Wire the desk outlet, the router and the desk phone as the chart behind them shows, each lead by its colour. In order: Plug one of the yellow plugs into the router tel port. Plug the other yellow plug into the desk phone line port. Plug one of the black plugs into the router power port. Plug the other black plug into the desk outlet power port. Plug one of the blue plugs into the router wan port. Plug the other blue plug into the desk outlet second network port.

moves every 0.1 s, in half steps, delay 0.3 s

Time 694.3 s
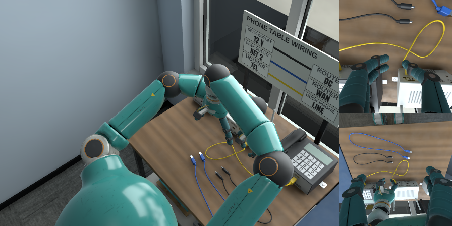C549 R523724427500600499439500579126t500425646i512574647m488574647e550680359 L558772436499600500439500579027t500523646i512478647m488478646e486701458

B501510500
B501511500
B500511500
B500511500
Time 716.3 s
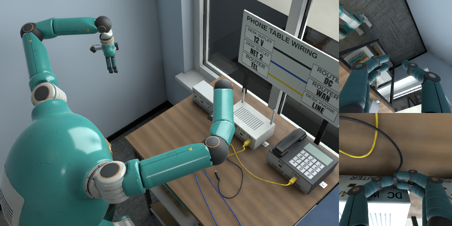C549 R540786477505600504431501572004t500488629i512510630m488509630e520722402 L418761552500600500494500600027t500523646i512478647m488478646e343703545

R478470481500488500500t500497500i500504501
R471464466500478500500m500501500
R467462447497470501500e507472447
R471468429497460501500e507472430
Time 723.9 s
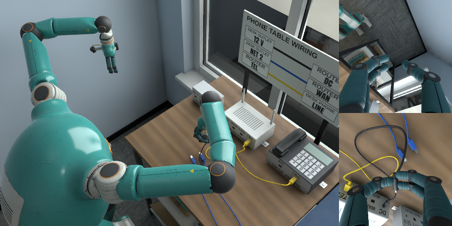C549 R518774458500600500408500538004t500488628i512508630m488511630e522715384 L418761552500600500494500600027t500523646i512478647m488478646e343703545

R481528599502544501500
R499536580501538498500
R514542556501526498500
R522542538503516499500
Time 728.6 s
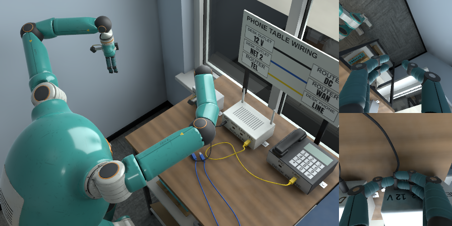C549 R522786498505600504439500579003t500489629i512508630m488511631e512723422 L418761552500600500494500600027t500523646i512478647m488478646e343703545

R481470485t500491501i500510501m500509501
R471466477498498503500t500496500i500504501m500504501
R465468472494498506500t500500499
R470476476494498506500
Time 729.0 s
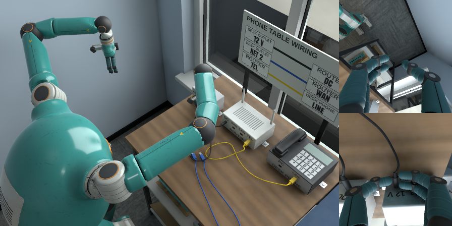C549 R521782497504600503439500579020t500480630i512518630m488518630e513720420 L418761552500600500494500600027t500523646i512478647m488478646e343703545

R479484484
R490492492498500503500
hold
hold
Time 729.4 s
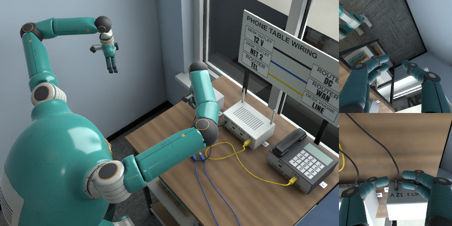C549 R514776491501600501438500579024t500479629i512520631m488520631e514718416 L418761552500600500494500600027t500523646i512478647m488478646e343703545

hold
hold
Rt500494507i500506506m500506506
Rt500479515i500523515m500522515
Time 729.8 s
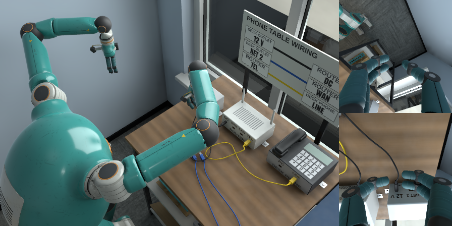C549 R513776491500600500438500579024t500479629i512520631m488520631e514718416 L418761552500600500494500600027t500523646i512478647m488478646e343703545

Rt500459517i500541516m500541516
Rt500455510i500546509m500546509
Rt500469503
Rt500483497i500517498m500517498
Rt500493498
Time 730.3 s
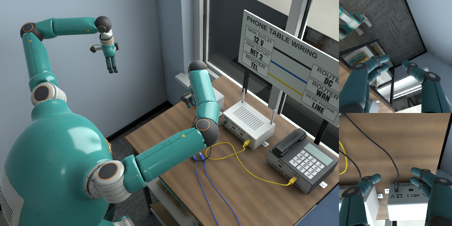C549 R513776491500600500438500579098t500442648i512557648m488557648e514718416 L418761552500600500494500600027t500523646i512478647m488478646e343703545

hold
R498500499t500504500i500496500m500496500
R499500493500494500500t500513500i500488500m500488500
R501498482501488498500i500488500m500488500
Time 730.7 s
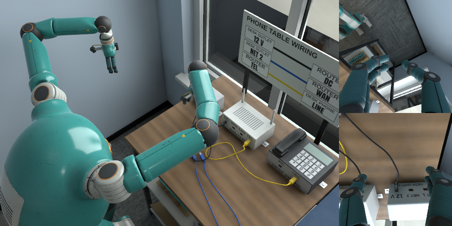C549 R513776491500600500438500579126t500425645i512574647m488574646e514718416 L418761552500600500494500600027t500523646i512478647m488478646e343703545

R501498469501480498500t500510500i500489500m500489500e513490468
R502496455500470500500t500507500i500489500m500489500
R503494442500460500500i500489500m500489500
R501496432500454500500t500505500i500489500m500489500
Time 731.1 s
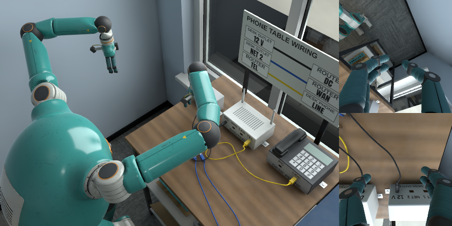C549 R513775486501600501429500571104t500439646i512560647m488560647e516717412 L418761552500600500494500600027t500523646i512478647m488478646e343703545

R502496428500450500500t500506500i500489500m500489500
R502496426497448501500t500507500i500489500m500489500
R502498428498450499500t500508500i500489500m500489500e510490432
R502500428498450499500t500509500i500488500m500488500
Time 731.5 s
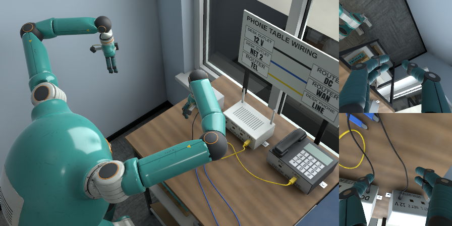C549 R514774471500600501409500542083t500446646i512546647m488546647e520716398 L418761552500600500494500600027t500523646i512478647m488478646e343703545

R502502426500450500500t500509500i500488500m500488500
R502504426499450502500t500509500i500488500m500488500
R502506426497450501500t500508500i500488500m500488500
R501506429498450499500t500511500i500494500m500494500
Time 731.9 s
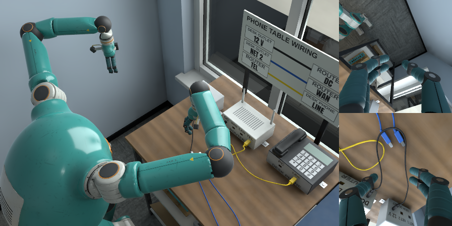C549 R514774457501600501400501510063t500455646i512535647m488535647e522715383 L418761552500600500494500600027t500523646i512478647m488478646e343703545

R500504438500456500500t500512500i500494500m500494500
R500504450500464500500t500513500
R502504464500476500500t500503499i500496499m500496499
R501502478500486500500t500511496i500490497m500490497
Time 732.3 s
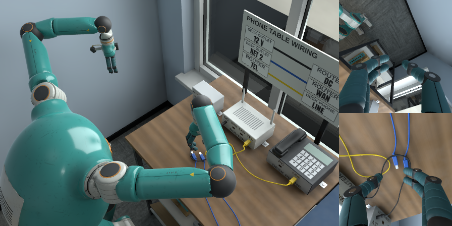C549 R514775442500600501404501474041t500467646i512525647m488525647e521715367 L418761552500600500494500600027t500523646i512478647m488478646e343703545

R500500491497492501500t500505498i500497499m500497499
Rt500514497i500492498m500492498
R500500500500500500500t500499502i500504502m500505502
Rt500498502i500505501
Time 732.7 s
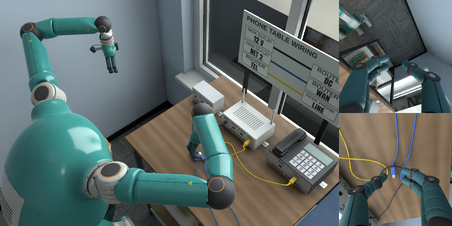C549 R514776436500600500408500461022t500478644i512517645m488517645e520715362 L418761552500600500494500600027t500523646i512478647m488478646e343703545

hold
R499500502500502500500t500499500i500501500m500500501
R497504510500508500500t500501500m500499500
R492506518500516500500
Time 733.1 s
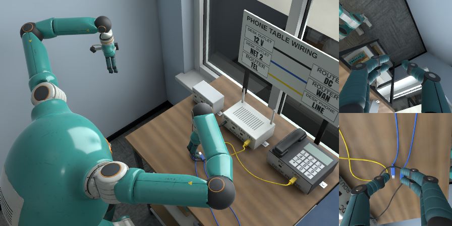C549 R514776436500600500408500461025t500478645i512521646m488521647e520715362 L418761552500600500494500600027t500523646i512478647m488478646e343703545

R484512532500530500500e506498538
R477516545500542500500e509504549
R475520553500548500500e509512558
R474526554499550502500e509518558
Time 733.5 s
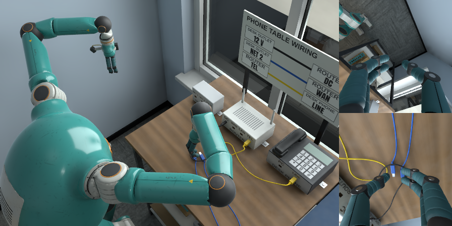C549 R512778442500600500403500477024t500479645i512520646m488520647e521715366 L418761552500600500494500600027t500523646i512478647m488478646e343703545

R477530549502548501500e505518558
R480534539502542501500e502516545
R486532529502530501500
R493528517500518500500
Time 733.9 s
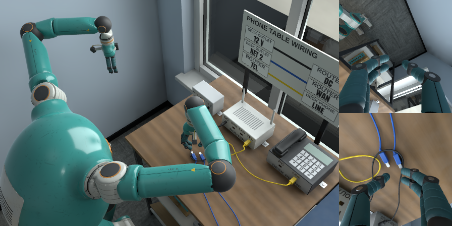C549 R507784453500600500401500513024t500479645i512520646m488520647e523718379 L418761552500600500494500600027t500523646i512478647m488478646e343703545

R496522507
R499512502
R500506500
hold
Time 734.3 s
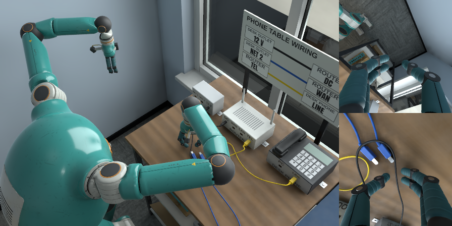C549 R505789456500600500403500524024t500479645i512520646m488520647e523721384 L418761552500600500494500600027t500523646i512478647m488478646e343703545

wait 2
Rt500505500i500496500m500494499
hold
Ri500496500m500494500
Rt500505500i500496500m500495500
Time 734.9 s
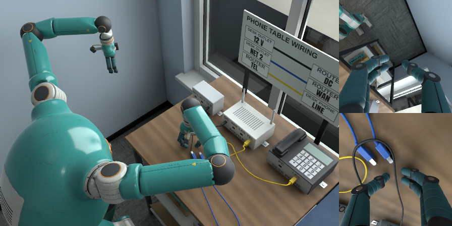C549 R505790456500600500403500524023t500479645i512520646m488520647e523722384 L418761552500600500494500600027t500523646i512478647m488478646e343703545

Ri500496500m500496500
Rt500504500i500496500m500495500
Rt500505500i500496500m500495500
Ri500496500m500495500
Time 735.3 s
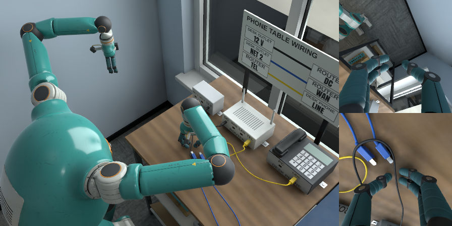C549 R505790456500600500403500524011t500485645i512515646m488513647e523722384 L418761552500600500494500600027t500523646i512478647m488478646e343703545

Rt500505500i500496500m500495500
Rt500505500i500496500m500495500
Rt500505500i500495500m500494500
Rt500506499i500495500m500493499
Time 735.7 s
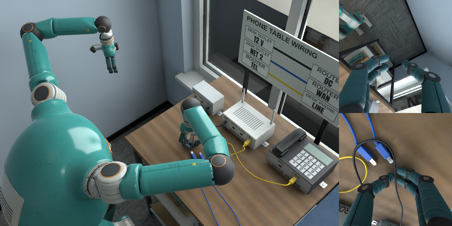C549 R505790456500600500403500524000t500491646i512509647m488507648e523722384 L418761552500600500494500600027t500523646i512478647m488478646e343703545

Rt500502499i500494500
Ri500493499
Ri500492499m500496498
Rt500507497i500496498m500494497
Rt500511496i500495497m500492497
Rt500514494i500493495m500490495
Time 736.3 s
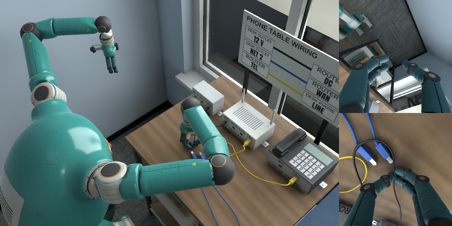C549 R505790456500600500403500524000t500490647i512506648m488505648e523722384 L418761552500600500494500600027t500523646i512478647m488478646e343703545

R500496500
R500488500
R501474503i500493497m500490496
R501460503
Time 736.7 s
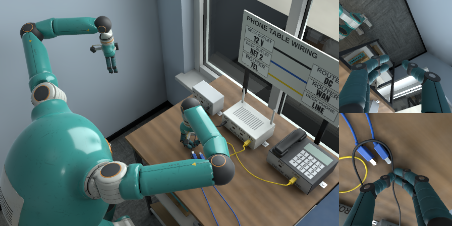C549 R505789456500600500403500524000t500492646i512505647m488505648e523721384 L418761552500600500494500600027t500523646i512478647m488478646e343703545

R500452504
R502452505
R502458505
R501470503
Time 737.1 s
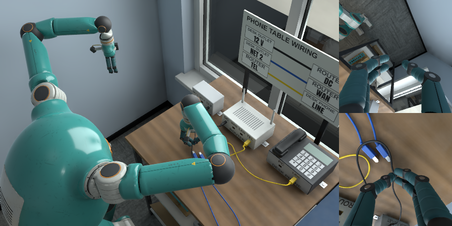C549 R505782456500600500403500524000t500492646i512505647m488504648e523718384 L418761552500600500494500600027t500523646i512478647m488478646e343703545

R500482500
hold
hold
hold
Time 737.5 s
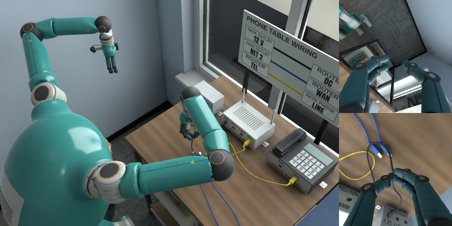C549 R505775457500600500403500524000t500492646i512505647m488504648e522715385 L418761552500600500494500600027t500523646i512478647m488478646e343703545

hold
R493498508500504500500
R484496516500510500500
R471496532500520500500e496490537
R459498546500530500500
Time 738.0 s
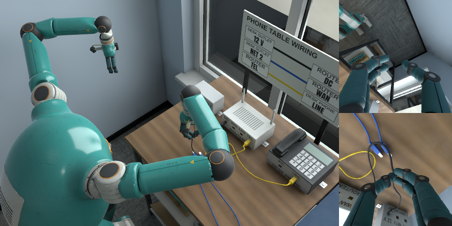C549 R505775458500600500403500525000t500492646i512505647m488504648e522715385 L418761552500600500494500600027t500523646i512478647m488478646e343703545

R445502558500536500500
R438512562500540500500
R439520560502542501500
R444530551502540501500
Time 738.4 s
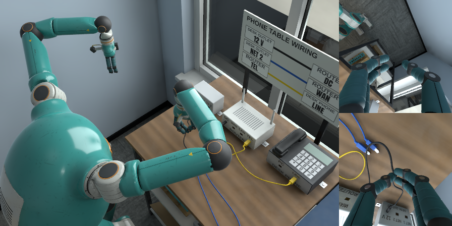C549 R494775469500600500412500548000t500492646i512505647m488504648e521714397 L418761552500600500494500600027t500523646i512478647m488478646e343702545

R457538540500534500500
R467542530500530500500e486516542
R477540521502526501500e490512526
R481534514502520501500
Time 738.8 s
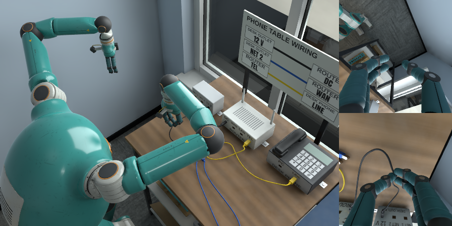C549 R484782479501600500429501570000t500492646i512505647m488504648e517718411 L418761552500600500494500600027t500523646i512478647m488478646e343702545

R487524511502514501500
R492522507500508500500
R495508504500504500500
hold
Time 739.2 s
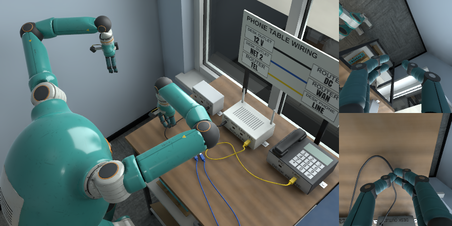C549 R480788482500600500439500579000t500492646i512505647m488504648e515721416 L418761552500600500494500600027t500523646i512478647m488478646e343703545

hold
Rt500511495m500491496
Rt500506497i500498498m500496497
Rt500496499i500507500m500506499
Rt500490499i500512500m500513499
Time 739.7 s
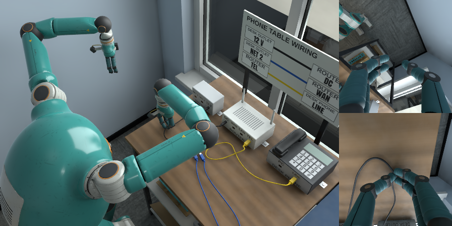C549 R480789482500600500440500580000t500492646i512505647m488504648e514721417 L418761552500600500494500600027t500523646i512478647m488478646e343703545

Rt500488500i500513501m500514500
Rt500490500m500511500
Rt500496500i500504500m500505500
Rm500501500
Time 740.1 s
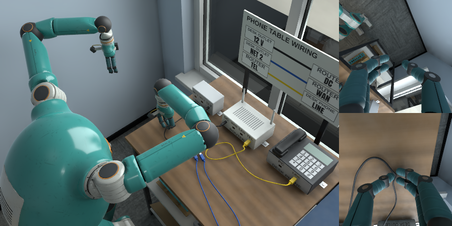C549 R480789482500600500440500580016t500483645i512516647m488516647e514721417 L418761552500600500494500600027t500523646i512478647m488478646e343703545

R500498500
R500496500
R501490498
R505482496500496500500
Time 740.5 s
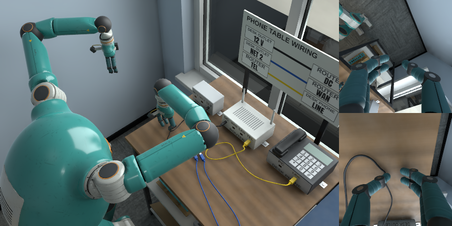C549 R480789482500600500440500580021t500480645i512518647m488518647e514721417 L418761552500600500494500600027t500523646i512478647m488478646e343703545

R508474490500490500500
R516470479500478500500
R525468468500464500500
R531474458500454500500
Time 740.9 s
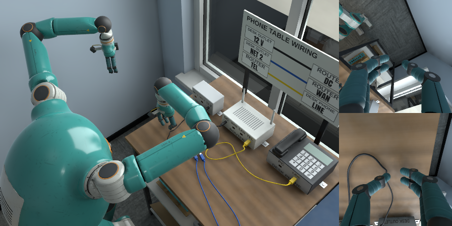C549 R481784481500600500436500576021t500480645i512518647m488518647e515719416 L418761552500600500494500600027t500523646i512478647m488478646e343703545

R535482453500448500500
R537490450498446499500
R538498448498444499500e515492440
R540504449500444500500
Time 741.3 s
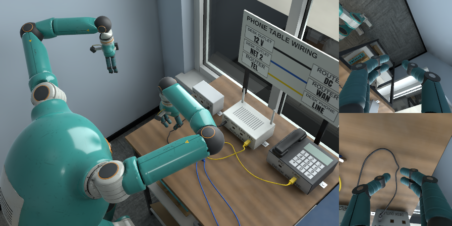C549 R487780473500600501416499554021t500480645i512518647m488518647e519717405 L418761552500600500494500600027t500523646i512478647m488478646e343703545

R540506449500446500500
R539506446498446499500
R538504448499446497500
R539506451501448498500
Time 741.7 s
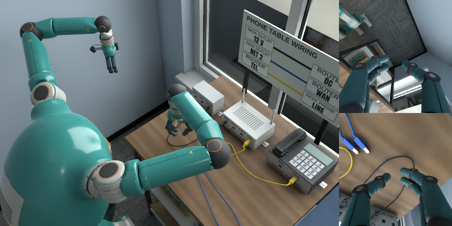C549 R496780460500600500401500510021t500480645i512518647m488518647e522717392 L418761552500600500494500600027t500523646i512478647m488478646e343702545

R535506453500452500500
R526504466498462499500
R516502479498476499500
R508500490500488500500
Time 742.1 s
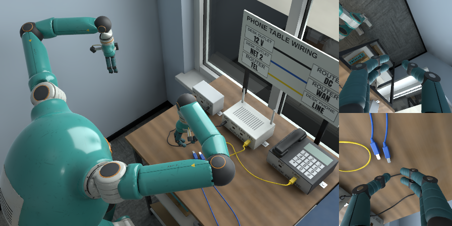C549 R504781449500600501404500473021t500480645i512518647m488518647e523718378 L418761552500600500494500600027t500523646i512478647m488478646e343702545

hold
hold
R499508497500502500500
R501516494
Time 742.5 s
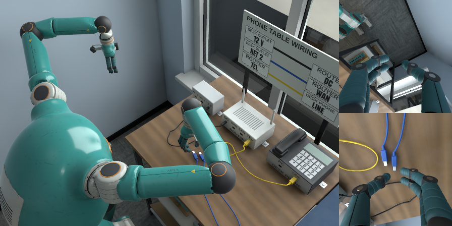C549 R505781448500600501406500465021t500480645i512518647m488518647e522718375 L418761552500600500494500600027t500523646i512478647m488478646e343702545

R501524489500504500500
R500528488
R500526491
R500522496e500504500
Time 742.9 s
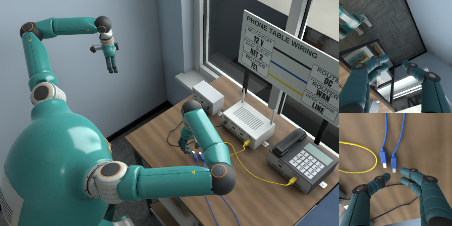C549 R505785446500600500405500467021t500480645i512518647m488518647e523719374 L418761552500600500494500600027t500523646i512478647m488478646e343702545

R500514500e500500504
R499508502e500498504
R500504500e500502500
Re500504500
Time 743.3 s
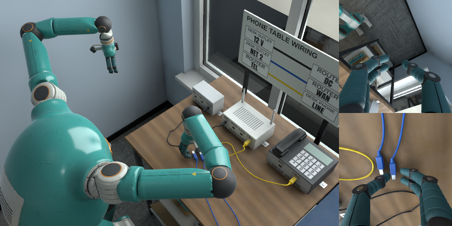C549 R505789445500600500405500467021t500480645i512518647m488518647e523720373 L418761552500600500494500600027t500523646i512478647m488478646e343703545

R500502500
hold
Rt500504500i500496500m500496500
Ri500495500m500495500
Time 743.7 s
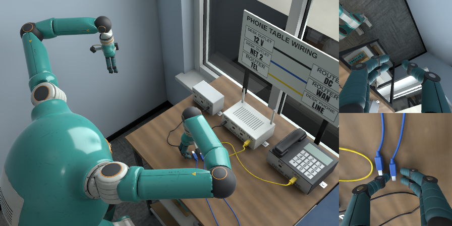C549 R505790445500600500405500467021t500480645i512518647m488518647e523721373 L418761552500600500494500600027t500523646i512478647m488478646e343703545

Rt500505500i500495500m500495500
Rt500505500i500495500m500495500
Rt500505500i500495500m500495500
Rt500502500i500499500m500495500
Ri500498499m500499499
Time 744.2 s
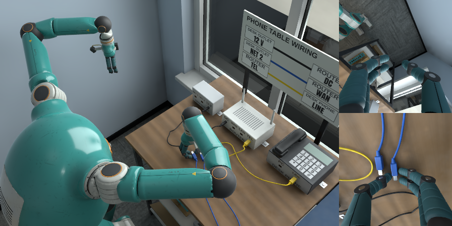C549 R505790445500600501405500467011t500485645i512513647m488513647e523721373 L418761552500600500494500600027t500523646i512478647m488478646e343703545

Rt500505498i500496498m500497498
Rt500509496i500493497m500495497
Rt500511495i500492497m500493497
Rt500510496
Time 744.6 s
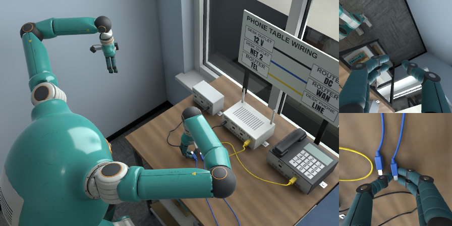C549 R505790445500600500405500467009t500486646i512512647m488511647e523721373 L418761552500600500494500600027t500523646i512478647m488478646e343703545

R495500497
R487498495i500492497
R477498492
R473500492
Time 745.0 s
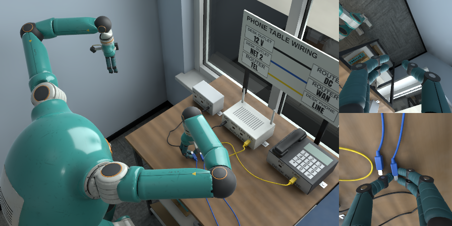C549 R505790445500600500405500467007t500488645i512512647m488511646e523721373 L418761552500600500494500600027t500523646i512478647m488478646e343703545

R477502492
R482502495
R490500497
hold
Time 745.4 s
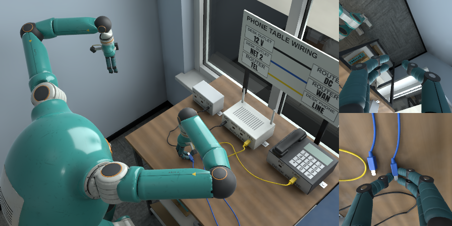C549 R500790443500600501405500467007t500488645i512512646m488511646e523721373 L418761552500600500494500600027t500523646i512478647m488478646e343703545

hold
Rt500507497i500494498m500495498
Rt500502499i500498499m500498499
Rt500499500i500501500m500501500
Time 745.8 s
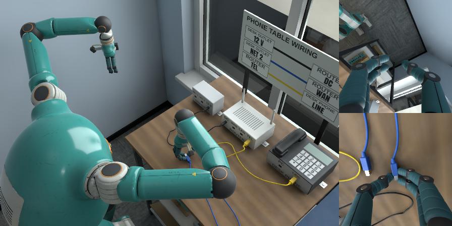C549 R499790443500600501405500467007t500488645i512512647m488511646e523721373 L418761552500600500494500600027t500523646i512478647m488478646e343703545

Rt500498500i500502500m500502500
Rt500497500i500503500m500503500
Rt500496500i500504500m500504500
Rt500496500i500504500m500505500
Rt500497500
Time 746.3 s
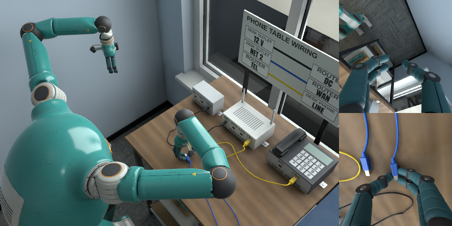C549 R499790443500600501405500467011t500486645i512514647m488513646e523721373 L418761552500600500494500600027t500523646i512478647m488478646e343703545

Rt500498500i500502500
hold
Rm500501500
R500494500
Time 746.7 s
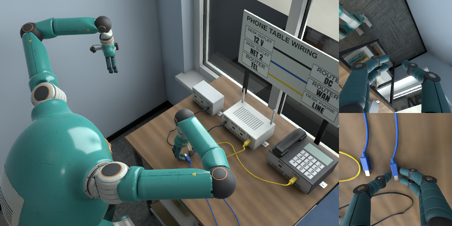C549 R499790443500600501405500467020t500481645i512518647m488518646e523721373 L418761552500600500494500600027t500523646i512478647m488478646e343703545

R503486499
R513476498501500498500
R526474494500500496500
R543480489501502494500
R554490489501502494500
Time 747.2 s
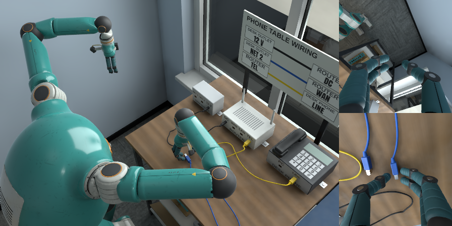C549 R499788443500600501405500467021t500481645i512518647m488518646e522719372 L418761552500600500494500600027t500523646i512478647m488478646e343703545

R555502487501500494500
R549512491503500495500
R531520494502500497500e499500486
R513522498
